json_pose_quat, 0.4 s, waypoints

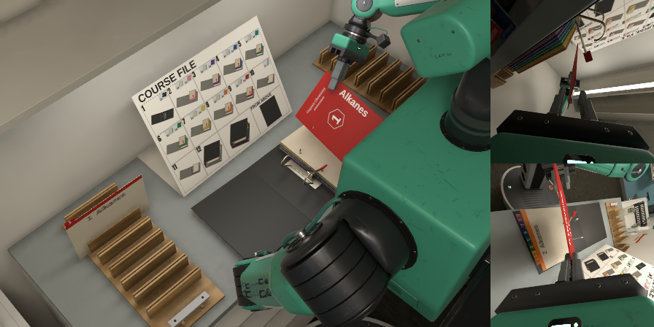R 479 -328 1050, -14 66 -74, 15 75 64, 2. L 288 -209 949, 84 -44 31, 15 75 65, 28. Base. Camera -86 574 2086, 42 -43 -79, -72 -70 0
{"right": {"position": [0.479, -0.328, 1.050], "rotation": [0.095, -0.046, -0.931, -0.348], "gripper": 0.002}, "left": {"position": [0.288, -0.209, 0.949], "rotation": [0.804, 0.338, 0.478, 0.107], "gripper": 0.028}, "base": [0.000, 0.000, 0.000]}

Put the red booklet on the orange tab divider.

{"right": {"position": [0.485, -0.317, 1.029], "rotation": [0.093, -0.045, -0.932, -0.348], "gripper": 0.000}, "left": {"position": [0.304, -0.216, 0.954], "rotation": [0.802, 0.340, 0.480, 0.107]}, "base": [0.001, 0.000, 0.000]}
